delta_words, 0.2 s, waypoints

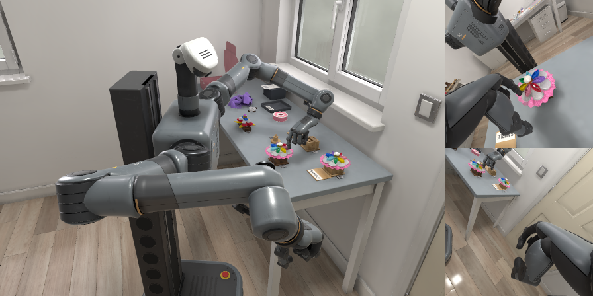R 149 554 481, -1 100 0, 79 1 61, 8, tips 17 29 108, 25 63 109, 6 44 75, -13 40 67. L 318 665 1196, 1 100 0, 85 0 53, 41, tips 17 -7 124, 27 -86 125, 6 -44 75, -13 -40 67. Base. Camera 757, -1 49 87, 100 1 0

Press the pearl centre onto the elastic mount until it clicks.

R right 0 open 1t500500500i500500500m500500500r500500499 L down 6 tipaway 0 close 1t500500500i500500500m500500500r500500500 B500500500
